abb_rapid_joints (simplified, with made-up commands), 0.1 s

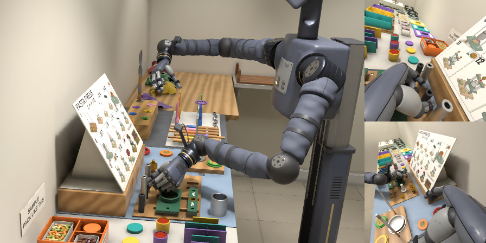R joints 74 66 -74 90 133 -66 -12, 502 -244 1057, -43 53 -73, 78 62 0, 89, tips 15 -5 124, 24 99 125, 6 99 125, -9 40 66, -21 39 59. L joints 32 33 -58 98 -19 -86 156, 614 235 860, 81 -11 -58, -14 -99 0, 14, tips 15 -26 125, 16 -67 125, 6 -43 74, -10 -40 66, -21 -39 60. Torso joints 720. Base. Camera 717 1595 1521, -14 -94 -31, -99 13 6
T_ROB_R: MoveAbsJ [74.4,66.5,-74.3,89.6,133.1,-65.7,-11.9], v10, fine, tool0;
T_ROB_R: g_MoveTo 88.7;
T_ROB_R: Set_thumb [15.1,-5.1,124.1];
T_ROB_R: Set_index [23.5,98.7,125.3];
T_ROB_R: Set_middle [6.2,98.5,125.0];
T_ROB_R: Set_ring [-9.4,40.4,65.5];
T_ROB_R: Set_little [-20.9,38.7,59.2];
T_ROB_L: MoveAbsJ [31.7,32.6,-58.5,97.5,-19.2,-86.0,156.3], v10, fine, tool0;
T_ROB_L: g_MoveTo 13.8;
T_ROB_L: Set_thumb [14.9,-26.4,124.5];
T_ROB_L: Set_index [15.6,-66.8,125.4];
T_ROB_L: Set_middle [6.1,-43.5,73.9];
T_ROB_L: Set_ring [-10.0,-40.4,65.8];
T_ROB_L: Set_little [-21.4,-39.1,59.5];
Set_torso [720.2];
Set_base [0.0,0.0,0.0];

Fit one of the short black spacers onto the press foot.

T_ROB_R: g_MoveTo 88.6;
T_ROB_R: Set_thumb [15.2,-4.3,124.1];
T_ROB_R: Set_index [23.4,98.2,125.3];
T_ROB_R: Set_middle [6.1,99.3,125.0];
T_ROB_R: Set_ring [-9.5,40.6,65.5];
T_ROB_R: Set_little [-20.6,38.7,59.3];
T_ROB_L: MoveAbsJ [31.7,32.6,-58.5,97.4,-19.3,-85.9,156.4], v10, fine, tool0;
T_ROB_L: g_MoveTo 12.4;
T_ROB_L: Set_thumb [14.9,-28.8,124.5];
T_ROB_L: Set_index [15.5,-65.0,125.5];
T_ROB_L: Set_middle [6.0,-43.4,74.0];
T_ROB_L: Set_little [-21.4,-39.4,59.5];
Set_base [-0.1,0.0,0.0];
